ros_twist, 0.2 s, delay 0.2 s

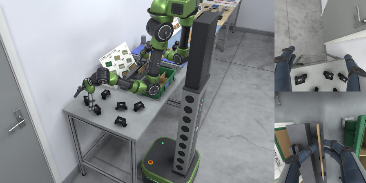R 477 -337 963, -1 -1 -100, -100 -1 1, 15, tips 0 -17 145, 12 15 146, -12 15 146. L 410 572 1169, 24 34 -91, 97 -17 19, 126, tips 0 75 145, 12 -74 147, -12 -74 147. Base. Camera -434 1362 2032, 41 -70 -58, -87 -50 -1

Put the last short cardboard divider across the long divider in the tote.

right_twist: {linear: {x: 0.000, y: 0.000, z: 0.000}, angular: {x: 0.00, y: 0.00, z: 0.00}}
right_gripper: {position: 0.000}
right_thumb: {thumb_x: 0.000, thumb_y: 0.019, thumb_z: 0.000}
right_index: {index_x: 0.000, index_y: -0.019, index_z: 0.000}
right_middle: {middle_x: 0.000, middle_y: -0.014, middle_z: 0.000}
left_twist: {linear: {x: 0.000, y: 0.000, z: 0.000}, angular: {x: 0.00, y: 0.00, z: 0.00}}
left_gripper: {position: 0.126}
left_thumb: {thumb_x: 0.000, thumb_y: 0.000, thumb_z: 0.000}
left_index: {index_x: 0.000, index_y: 0.000, index_z: 0.000}
left_middle: {middle_x: 0.000, middle_y: 0.000, middle_z: 0.000}
cmd_vel: {linear: {x: 0.000, y: 0.000}, angular: {z: 0.00}}
